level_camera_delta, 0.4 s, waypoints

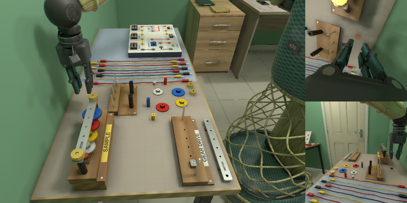R -222 389 536, 1 100 -1, -100 1 -5, 25. Camera 499, 0 65 76, 100 -1 0

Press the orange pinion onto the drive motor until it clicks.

R498552501500500501500
